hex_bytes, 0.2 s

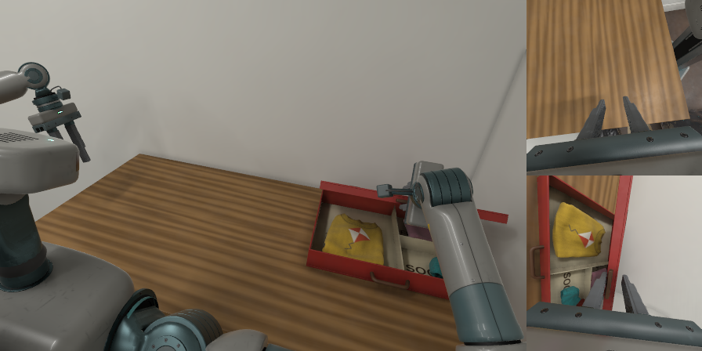R 378 415 687, 22 56 80, 15 -83 53, 35. L -530 480 907, 33 94 -10, -27 -1 -96, 42. Base. Camera 651, 3 48 88, 100 -6 0

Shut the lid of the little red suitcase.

7FE6A38358327FC805BAB800800800800800800ACB800800800
